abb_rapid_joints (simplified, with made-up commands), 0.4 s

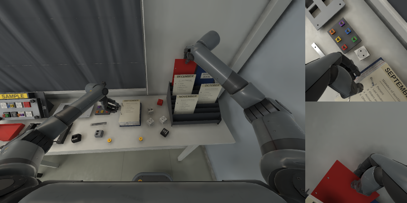R joints 54 47 -37 86 39 -65 37, 760 -224 374, 22 1 -98, 97 5 22, 0, tips 17 40 123, 24 53 124, 6 52 124, -13 52 121. L joints 30 49 -37 82 70 -78 116, 593 269 93, 4 -77 -64, 3 -64 77, 18, tips 17 -29 124, 25 -64 125, 6 -64 125, -14 -64 121. Torso joints 722. Base. Head 0 50. Camera 127 0 722, 64 0 -77, 0 -100 0
T_ROB_R: MoveAbsJ [53.8,46.6,-36.8,85.5,38.7,-64.6,37.3], v10, fine, tool0;
T_ROB_R: g_MoveTo 0.0;
T_ROB_R: Set_thumb [16.6,39.8,122.9];
T_ROB_R: Set_index [24.0,53.0,124.3];
T_ROB_R: Set_middle [5.6,52.0,124.0];
T_ROB_R: Set_ring [-13.0,51.5,120.8];
T_ROB_L: MoveAbsJ [30.4,49.1,-36.6,82.0,69.5,-78.1,115.8], v10, fine, tool0;
T_ROB_L: g_MoveTo 18.2;
T_ROB_L: Set_thumb [17.1,-29.5,123.6];
T_ROB_L: Set_index [25.1,-64.3,124.8];
T_ROB_L: Set_middle [5.6,-64.0,124.8];
T_ROB_L: Set_ring [-14.1,-64.3,120.7];
Set_torso [721.8];
Set_base [0.0,0.0,0.0];
Set_head [-0.1,50.4];

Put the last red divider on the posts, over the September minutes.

T_ROB_R: MoveAbsJ [66.5,46.1,-34.1,79.7,47.6,-76.6,31.8], v300, fine, tool0;
T_ROB_R: g_MoveTo 0.4;
T_ROB_R: Set_thumb [20.9,70.1,107.6];
T_ROB_R: Set_index [23.0,35.1,115.3];
T_ROB_R: Set_middle [5.6,42.8,119.2];
T_ROB_R: Set_ring [-12.9,48.5,119.3];
T_ROB_L: MoveAbsJ [27.6,50.8,-26.3,80.6,84.7,-80.0,106.2], v150, fine, tool0;
T_ROB_L: g_MoveTo 19.4;
T_ROB_L: Set_thumb [17.1,-28.8,123.6];
T_ROB_L: Set_index [24.9,-64.9,124.8];
T_ROB_L: Set_middle [5.6,-64.6,124.8];
T_ROB_L: Set_ring [-14.0,-64.9,120.7];
Set_base [0.1,0.0,0.0];
